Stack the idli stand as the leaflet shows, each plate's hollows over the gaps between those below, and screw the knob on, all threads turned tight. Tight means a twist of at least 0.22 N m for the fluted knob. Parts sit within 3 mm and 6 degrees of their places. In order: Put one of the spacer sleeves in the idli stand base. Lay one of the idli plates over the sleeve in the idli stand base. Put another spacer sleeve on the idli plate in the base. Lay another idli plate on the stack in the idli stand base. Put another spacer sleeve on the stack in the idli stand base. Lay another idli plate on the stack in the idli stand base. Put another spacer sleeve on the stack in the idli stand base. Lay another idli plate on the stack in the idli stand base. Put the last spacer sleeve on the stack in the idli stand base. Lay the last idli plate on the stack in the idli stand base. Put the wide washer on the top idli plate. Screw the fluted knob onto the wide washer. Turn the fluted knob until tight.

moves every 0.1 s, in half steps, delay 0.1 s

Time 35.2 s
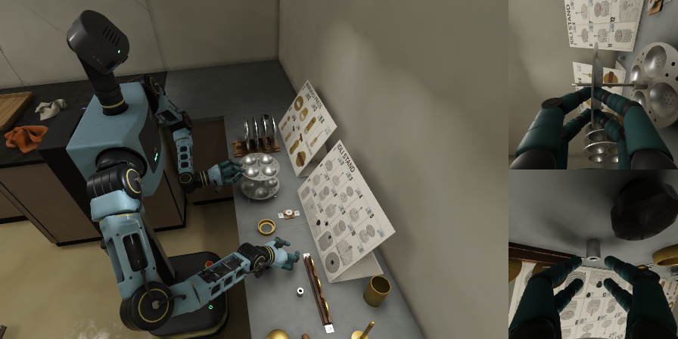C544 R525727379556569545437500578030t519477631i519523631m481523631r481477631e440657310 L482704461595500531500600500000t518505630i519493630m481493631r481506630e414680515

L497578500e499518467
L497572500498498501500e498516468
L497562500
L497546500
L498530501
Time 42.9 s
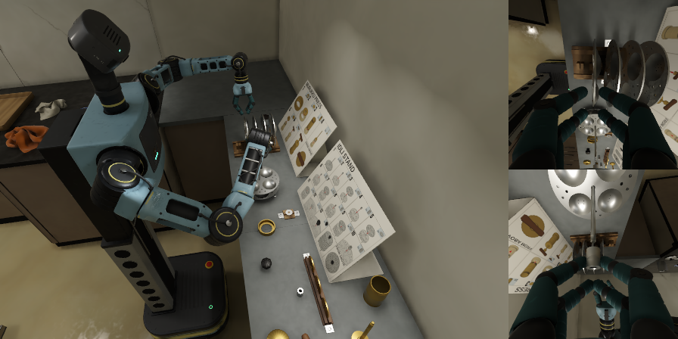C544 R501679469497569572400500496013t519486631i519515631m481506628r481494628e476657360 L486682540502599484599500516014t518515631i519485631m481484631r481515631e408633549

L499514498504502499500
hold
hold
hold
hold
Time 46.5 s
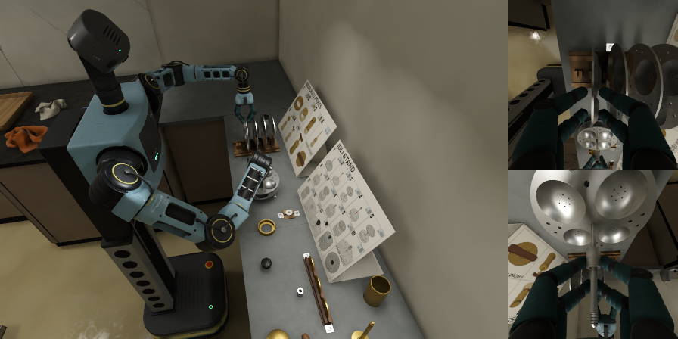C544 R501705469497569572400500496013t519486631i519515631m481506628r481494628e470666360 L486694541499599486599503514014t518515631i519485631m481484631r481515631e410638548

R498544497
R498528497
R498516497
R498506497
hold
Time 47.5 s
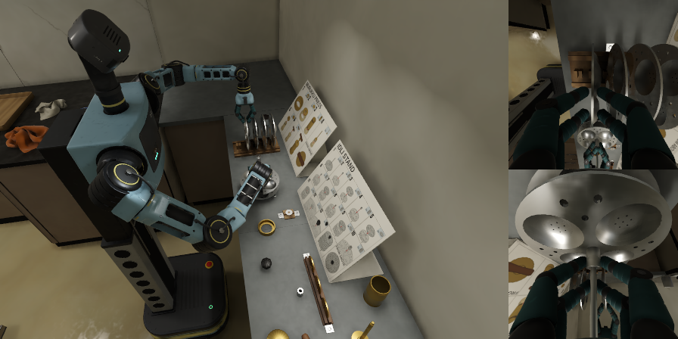C544 R501715469497569572400500496014t519485631i519515631m481506628r481494628e467669362 L486694541499599486599503514007t518511632i519488631m481487631r481513631e410638548

Rt500495500i500505500m500505500r500495500 Lt500495500i500505500m500505500r500496500
Rt500491500i500509500m500512502r500488502 Lt500498499i500505500m500506500r500496500
Rt500494500i500506500m500513502r500487502 Li500500499m500501499r500496500
Ri500503500m500511502r500489502 Lt500497499i500502499m500502499r500499500
Lt500487494i500517491m500517491r500485492
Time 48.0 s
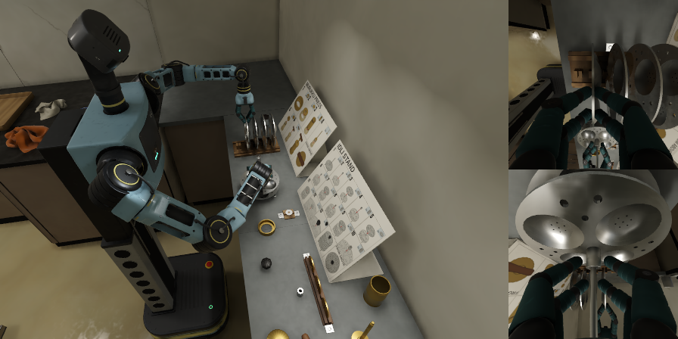C544 R501715469497569572400500496030t519477631i519523631m481516630r481484630e467669362 L486694541499599486599503514000t518508632i519491632m481492632r481509631e410638548

Rm500504501r500496501 Lt500478488i500531481m500531480r500472482
Lt500472481i500539470m500539469r500464472
Lm500538470
R498496494 L498494497t500473482i500537471
R498488481 L499476498
R498478463 L499454498
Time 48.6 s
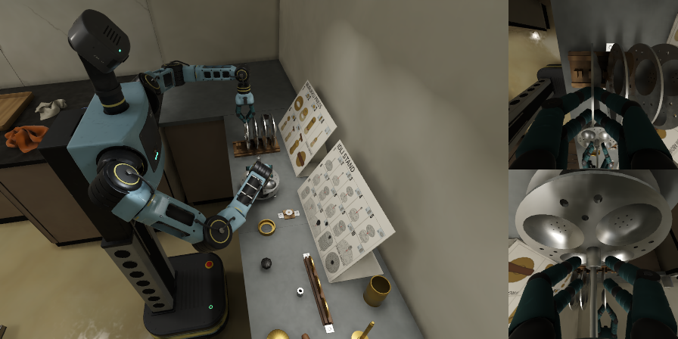C544 R501715469497569572400500496031t519476631i519524631m481523631r481477631e467669361 L486694541499599486599503514000t518505631i519493631m481494631r481506630e410638548

R501466440 L499432493496496501500
R504460422500504500500 L495424484488490502500
R512464403501514502500 L494432474478482502500
R518474388501524502500 L493448465470476504500
R525482378501534502500 L490464459463472504500
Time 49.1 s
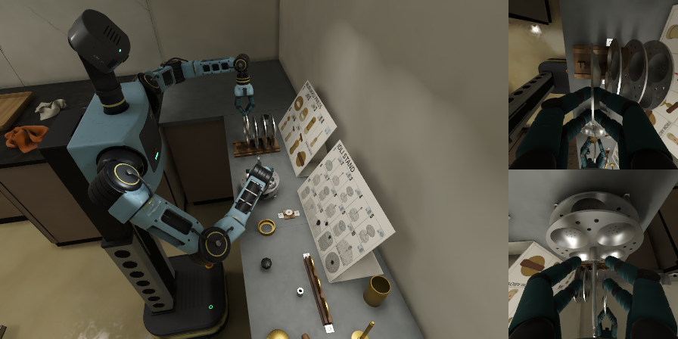C544 R502709457500570572400500499031t519476631i519524631m481523631r481477631e466667349 L486682539500598480598504519000t518505631i519493631m481494631r481506630e410635548

R530488371501540502500 L491472456461470506500
R533492369501544502500 L489474458461470506500
R534494366501546502500 L489474458463470504500
R534496366500546500500 L489476458461470503500t500474484
R536498366502544499500 L492476458461470503500
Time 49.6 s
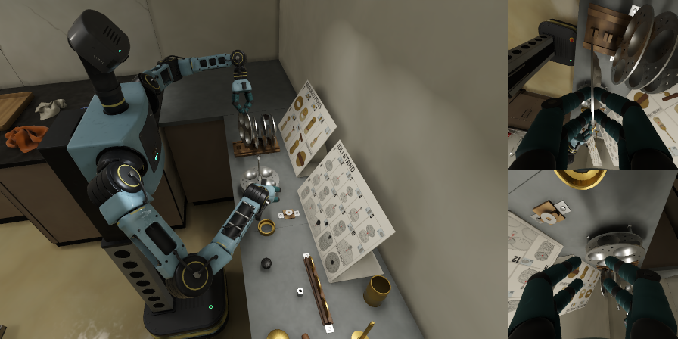C544 R509706430520569570404499528031t519476631i519524631m481523631r481477631e457663327 L485675530504589455592515537000t518505630i519493631m481494631r481506630e406633549

R538498368502544499500 L492478458461470506500
R538500368501544502500 L493478457461470506500
R538502368500544500500 L492478455462470507500
R539504369500544500500 L492478455462468507500
R539506369500544500500 L493478457462468507500
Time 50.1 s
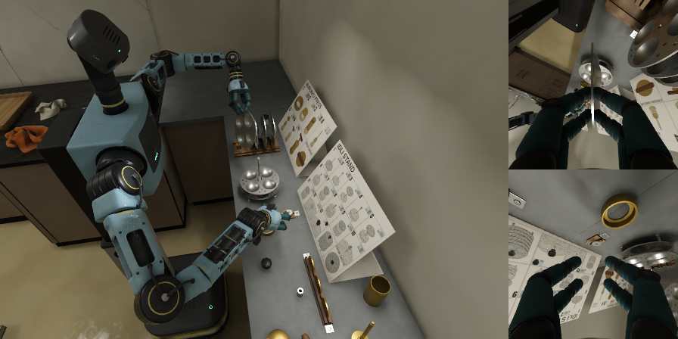C544 R518706401541569560418499558031t519476631i519524631m481523631r481477631e446653311 L484670520514574434581530550000t518505631i519493631m481494631r481506630e400626550

R537508370500546500500 L493478457461468508500
R536510372498546501500 L493480457462470510500
R537512373497546500500 L495480455462470510500
R537514376497546500500 L495482455463468509500
R535516377497546500500 L498482456465468510500
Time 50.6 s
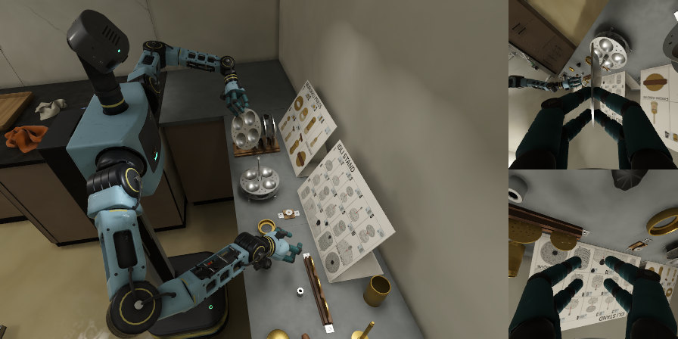C544 R527708373558569543442499581031t519476631i519524631m481523631r481477631e439644304 L483665510526555420566550556000t518505631i519493631m481494631r481506630e395616550

R531524385497544500500 L496486457463468512500
R527530399497540500500 L496488457463470512500
R519540434498528501500 L496494457463468512500
R509540467 L496498457463468512500
R501530492 L496504457465468510500
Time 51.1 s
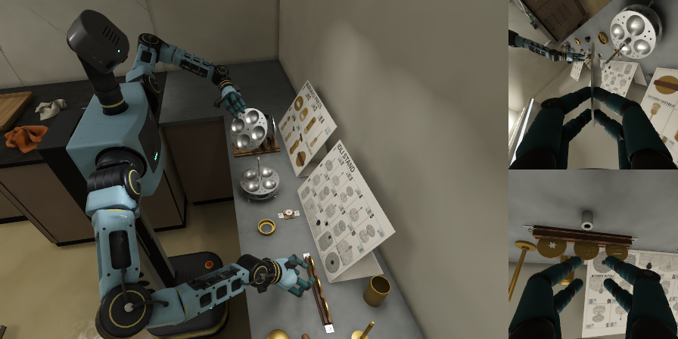C544 R534713350568570523468500595031t519476631i519524631m481523631r481477631e436643302 L484662501542535416548570553000t518505631i519493631m481494631r481506630e391609549

R497516500 L495508458465470510500
L495512458466470512500
L493516459464470513500
L496520460466468512500
L496526460466468512500
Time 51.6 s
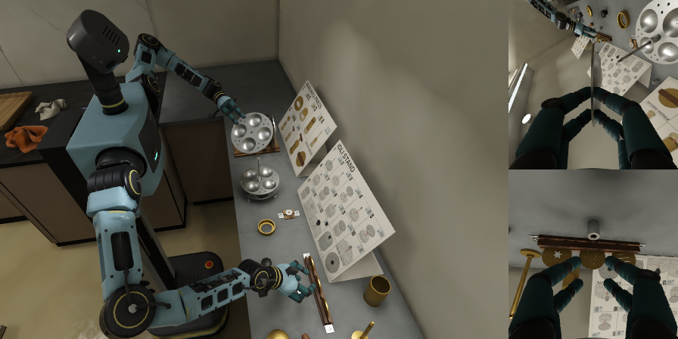C544 R534717349568570521470500596031t519476631i519524631m481523631r481477631e436646303 L484663492559518421529586542000t518505631i519493631m481494631r481506630e389610549

L496530460466468512500
L494532461464468513500
L494532461464468513500
L494534461466468515500
L496536460467470513500
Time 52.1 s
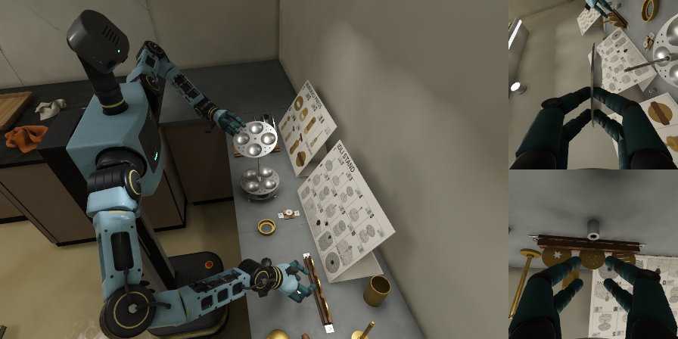C544 R534717349568570521470500596031t519476631i519524631m481523631r481477631e436646303 L484669483575506434513596523000t518505631i519493631m481494631r481506630e391618550

L497538461469470512500
L497544467473474511500
L496548475479478509500t500475484i500538470r500465472
L497550487
L498544494494494502500
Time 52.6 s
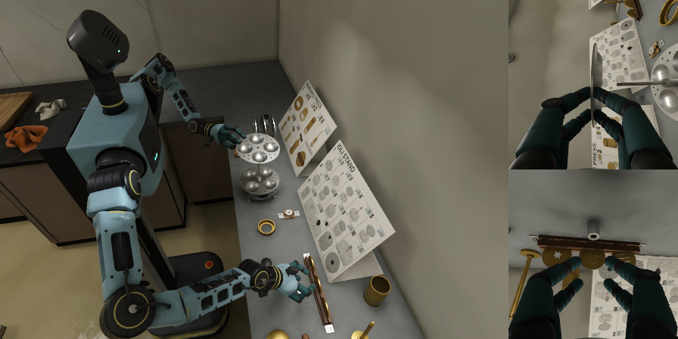C544 R534717349568570521470500596031t519476631i519524631m481523631r481477631e436646303 L484678476587500451501600503000t518505631i519493631m481494631r481506630e397631549

L497530500
hold
hold
hold
hold
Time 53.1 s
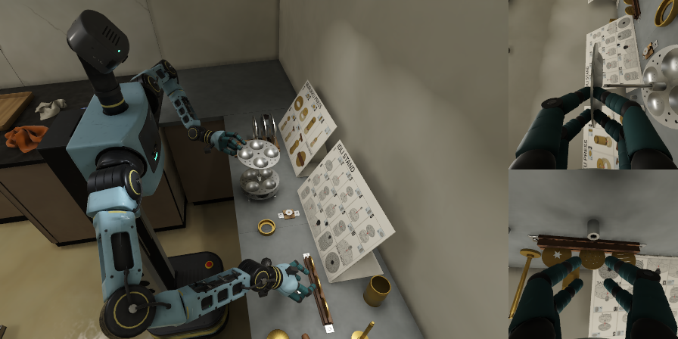C544 R534717349568570521470500596031t519476631i519524631m481523631r481477631e436646303 L484684476588500453500600500000t519505631i519493631m481494631r481506630e398636549

hold
R498498501
L498498501
hold
R498498501
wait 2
L497500502
L497502502
L497506502
L497508502
L498512501
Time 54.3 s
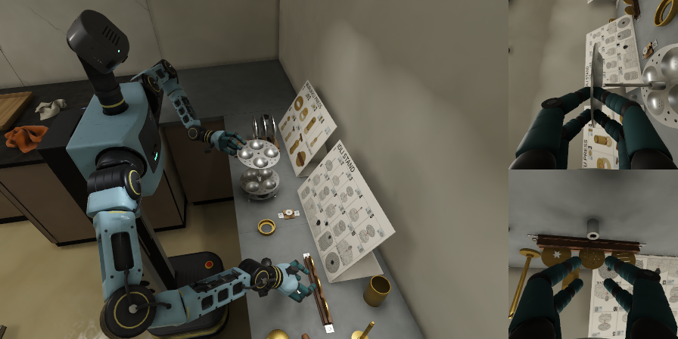C544 R534717349568570521470500596031t519476631i519524631m481523631r481477631e436646303 L484684476588500453500600500000t519505631i519493631m481494631r481506630e398636549

L497514500
L497514500
L497512500
L498512501
L497512500
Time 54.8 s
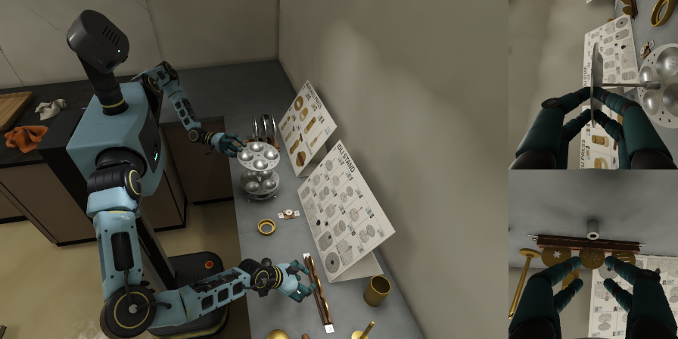C544 R534717349568570521470500596031t519476631i519524631m481523631r481477631e436646303 L484687476588500453500600500000t519505631i519493631m481494631r481506630e399638548

L497510500
hold
hold
hold
R497516500500494497500 L497518500
